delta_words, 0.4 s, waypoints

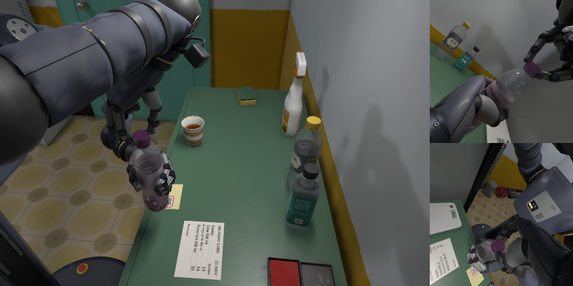R -143 334 425, 0 100 4, -87 2 -50, 23, tips 10 27 124, 24 65 125, 7 66 125, -10 43 56, -22 42 50. L -144 446 397, 9 1 -100, -99 6 -9, 24, tips 15 -28 122, 21 -71 124, 4 -63 123, -12 -66 121, -27 -75 108. Camera 1506, -1 65 76, 100 2 0

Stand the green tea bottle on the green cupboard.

R up 1 away 1 cw 1 close 15t515539482i497479491m499482492r500500500l501500501 L right 0 tipaway 0 close 15t502478494i500513498m500500500r500499500l500502501
